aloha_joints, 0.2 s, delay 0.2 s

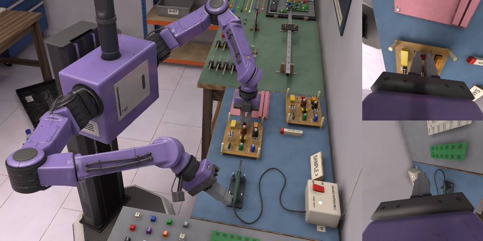R joints 115 70 68 118 52 54 120, 591 -247 953, 74 21 -64, -62 -17 -77, 0. L joints 130 51 41 114 -51 -79 -3, 462 245 835, 1 0 -100, 96 27 1, 13. Torso joints 638. Base. Camera 834 -920 1748, -39 70 -60, 87 48 -1
[2.278, 0.893, 0.711, 1.986, -0.885, -1.382, -0.057, 0.14, 2.011, 1.226, 1.183, 2.059, 0.902, 0.949, 2.086, 0.00, 0.638, 0.000, 0.000, 0.000]

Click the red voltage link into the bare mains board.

[2.274, 0.891, 0.707, 1.984, -0.881, -1.379, -0.062, 0.00, 2.012, 1.221, 1.184, 2.054, 0.906, 0.950, 2.084, 0.00, 0.637, 0.000, 0.000, 0.000]
